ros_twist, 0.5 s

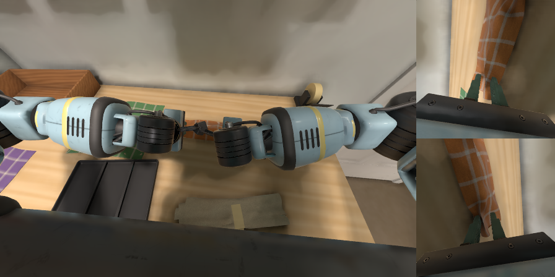R 510 -37 32, 68 -4 -73, 73 -3 69, 22. L 520 121 35, 67 -3 -74, -74 4 -68, 22. Base. Head 5 55. Camera 207 6 431, 57 5 -82, 9 -100 0

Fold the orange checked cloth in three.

right_twist: {linear: {x: -0.032, y: 0.002, z: 0.045}, angular: {x: 0.00, y: 0.00, z: 0.00}}
right_gripper: {position: 0.026}
left_twist: {linear: {x: -0.032, y: 0.001, z: 0.046}, angular: {x: 0.00, y: 0.02, z: 0.00}}
left_gripper: {position: 0.025}
cmd_vel: {linear: {x: 0.000, y: 0.000}, angular: {z: 0.000}}
head: {pan: 0.00, tilt: 0.00}
